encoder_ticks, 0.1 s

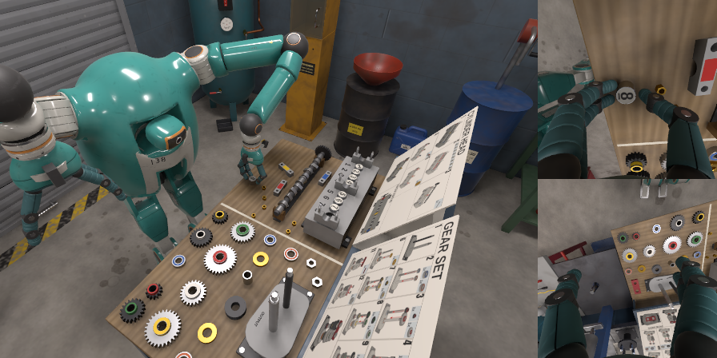R joints 125 85 -84 96 -62 107 131, 418 -319 1205, 0 0 -100, 0 100 0, 126, tips 0 -75 146, 12 74 147, -12 74 147. L joints 101 71 -112 136 -105 58 90, 307 214 847, 0 1 -100, 100 4 0, 31, tips 0 24 145, 12 -22 147, -12 -25 146. Torso joints 471. Base. Camera 901 -341 1629, -49 53 -70, 73 69 1
3475,3017,1097,3138,1342,3268,3534,126,0,-75,146,12,74,147,-12,74,147,3203,2856,773,3595,858,2713,3068,31,0,24,145,12,-22,147,-12,-25,146,471,0,0,2048

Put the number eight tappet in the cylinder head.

3475,3017,1097,3138,1342,3268,3534,126,0,-75,146,12,74,147,-12,74,147,3203,2856,773,3595,858,2713,3068,22,0,19,145,12,-16,147,-12,-21,146,471,0,0,2048
